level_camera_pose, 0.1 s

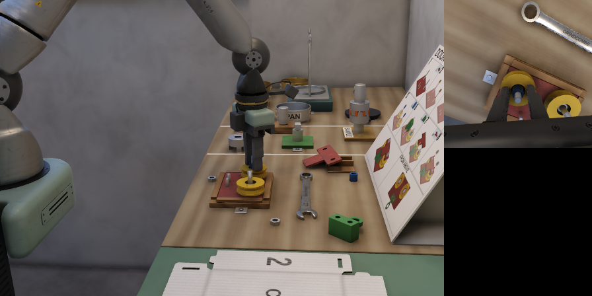R 50 408 1097, 0 100 0, 38 0 -93, 27. Camera 459, -1 32 95, 100 4 0
R512602524500600500538500407027

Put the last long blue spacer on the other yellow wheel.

R513599524
